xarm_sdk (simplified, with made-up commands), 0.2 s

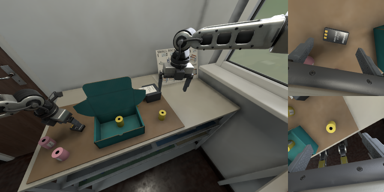R 485 -136 238, 0 0 -100, 0 -100 0, 110. L 387 383 90, 17 -3 -99, -19 -98 0, 95. Base. Head 0 43. Camera 122 0 528, 73 0 -68, 0 -100 0
right.set_servo_cartesian([484.8, -135.8, 238.3, -180.0, 0.0, 0.0])
right.set_gripper_position(850)
left.set_servo_cartesian([387.2, 383.0, 90.3, -180.0, -9.8, -10.8])
left.set_gripper_position(736)
base.move(0.0, 0.0, 0.0)
head.move(0.1, 43.1)

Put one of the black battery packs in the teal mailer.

right.set_servo_cartesian([485.0, -135.7, 237.7, -180.0, 0.0, 0.0])
left.set_servo_cartesian([393.2, 382.0, 62.3, -180.0, -9.8, -10.3])
base.move(-0.2, 0.0, 0.0)
